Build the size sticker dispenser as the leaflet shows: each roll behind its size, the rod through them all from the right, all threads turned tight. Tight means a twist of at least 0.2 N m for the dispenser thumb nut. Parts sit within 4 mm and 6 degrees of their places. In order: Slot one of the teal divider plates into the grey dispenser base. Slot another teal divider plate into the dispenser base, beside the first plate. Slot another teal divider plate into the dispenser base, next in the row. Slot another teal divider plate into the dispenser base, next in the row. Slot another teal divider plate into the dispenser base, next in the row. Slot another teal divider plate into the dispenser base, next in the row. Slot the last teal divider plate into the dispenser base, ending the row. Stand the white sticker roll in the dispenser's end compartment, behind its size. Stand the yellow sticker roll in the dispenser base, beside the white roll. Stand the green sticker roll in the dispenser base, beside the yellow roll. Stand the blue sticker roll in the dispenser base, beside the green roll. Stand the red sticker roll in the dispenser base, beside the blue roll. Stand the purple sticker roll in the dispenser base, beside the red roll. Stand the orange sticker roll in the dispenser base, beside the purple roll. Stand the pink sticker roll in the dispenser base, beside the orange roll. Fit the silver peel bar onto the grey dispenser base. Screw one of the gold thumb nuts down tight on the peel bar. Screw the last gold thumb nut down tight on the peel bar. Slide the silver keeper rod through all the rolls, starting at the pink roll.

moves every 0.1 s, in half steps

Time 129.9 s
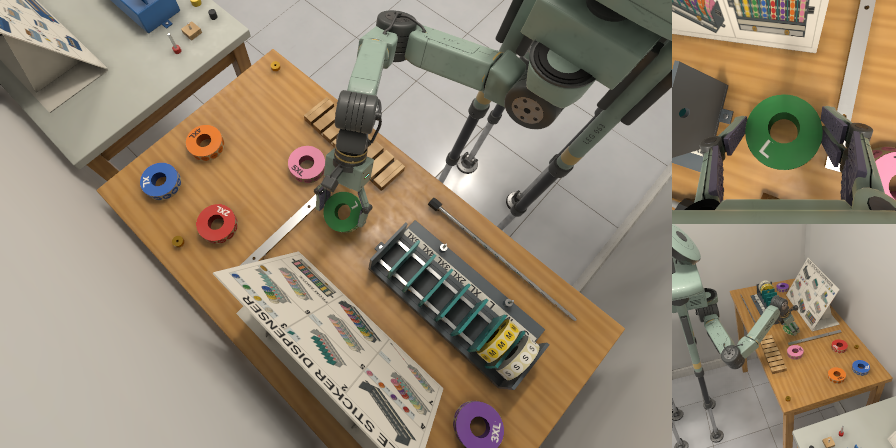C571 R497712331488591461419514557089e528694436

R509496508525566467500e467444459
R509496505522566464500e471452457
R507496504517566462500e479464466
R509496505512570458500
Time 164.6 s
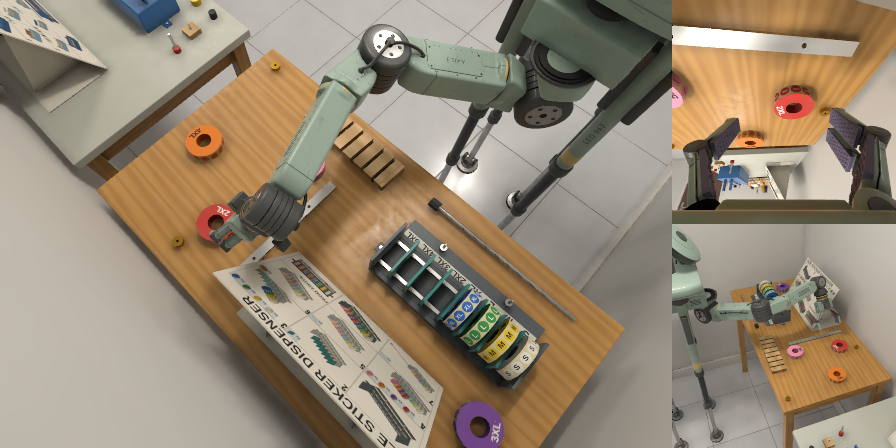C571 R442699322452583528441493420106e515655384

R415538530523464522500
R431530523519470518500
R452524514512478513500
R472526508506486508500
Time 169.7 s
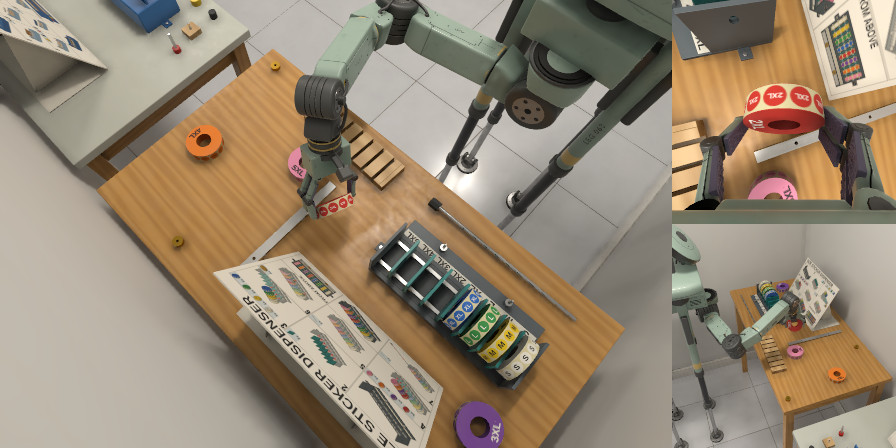C571 R494704334506591459412485455089e527680436

R597520509463520466500
R586518507466518469500
R570516504472514474500
R553514503480510480500
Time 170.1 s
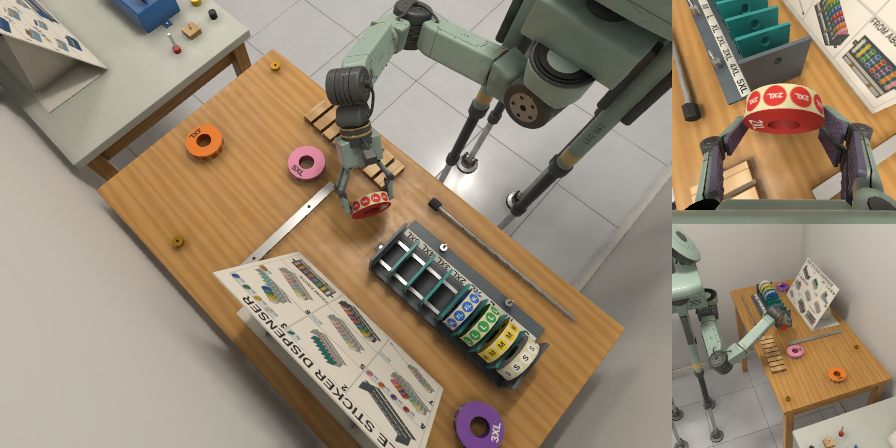C571 R513708336517575436405496470089e540699448

R530516502489506488500
R510518501
R503512500
R503504500498500499500
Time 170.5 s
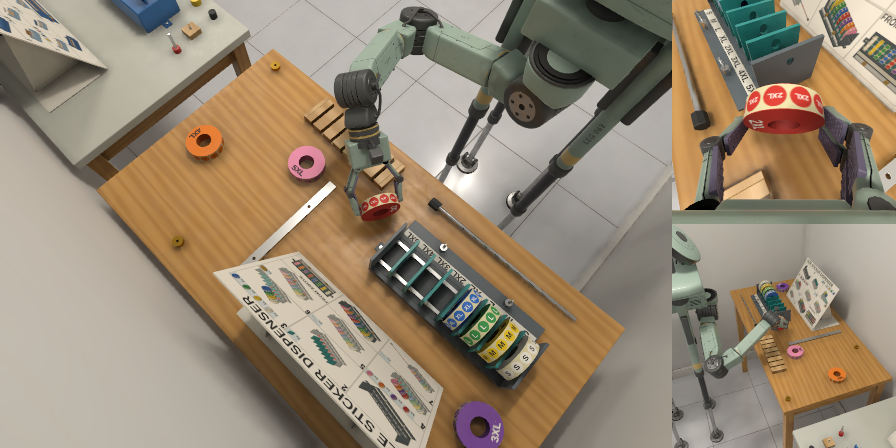C571 R517712336519571432404500472089e544705450

hold
hold
R500508500
R500516500
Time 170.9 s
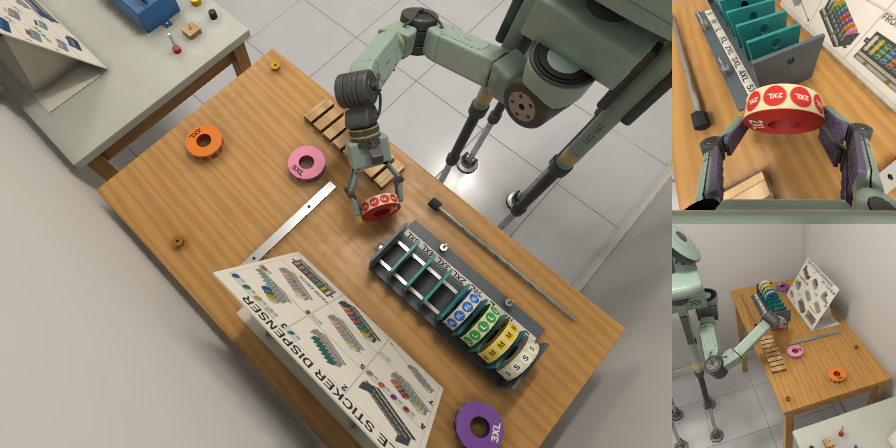C571 R517712336519571432404500473089e545706450

R500518500498500499500
R500518500498500499517
R500512500
hold
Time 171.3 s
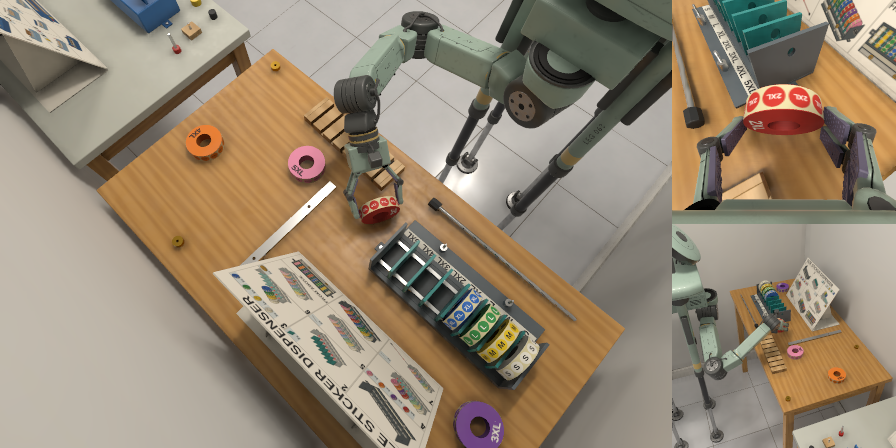C571 R517716336520570431404500472095e546709450

hold
R500500500
hold
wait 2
R499486504
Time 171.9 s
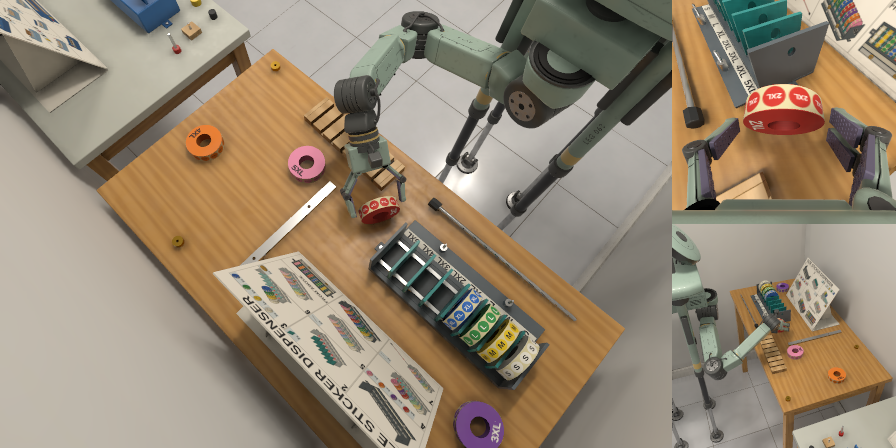C571 R517716336520570431404500473106e546708450

R498470506
R498454509500496503500
R498448509503490505500
R499460504507480511500
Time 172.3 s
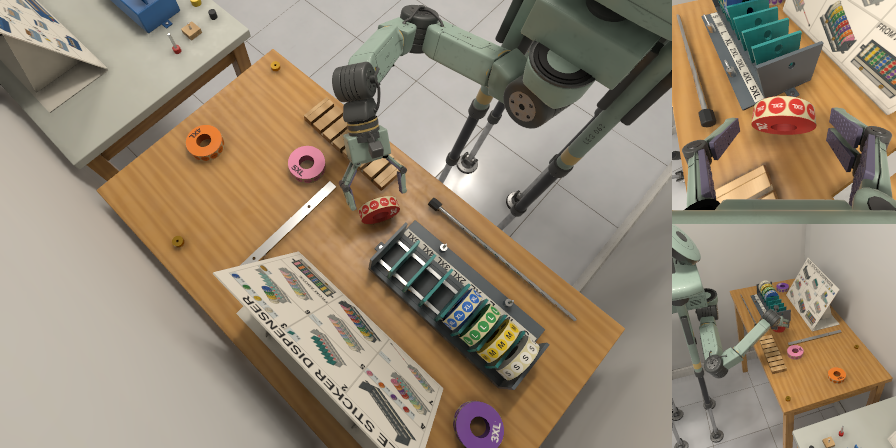C571 R516708337520571432404499470106e543703450

R501476498509466518500
R502486494513452524500
R504488493517444530500
R505486491518440531500
